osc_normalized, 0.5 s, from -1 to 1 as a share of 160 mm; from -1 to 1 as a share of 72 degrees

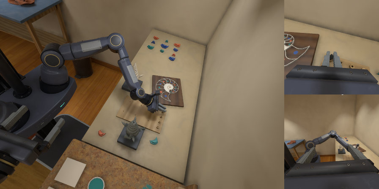R 402 -121 440, -19 98 -7, 98 19 -2, 110. L 710 368 54, 79 31 -54, 37 -93 0, 11. Base. Camera 712 -205 875, -17 58 -79, 88 45 14

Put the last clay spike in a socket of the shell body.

[-0.002, 0.000, 0.001, 0.000, 0.000, 0.000, -1.00, -0.010, -0.320, 0.207, -0.133, 0.108, -0.184, 1.00, 0.000, 0.000, 0.000]
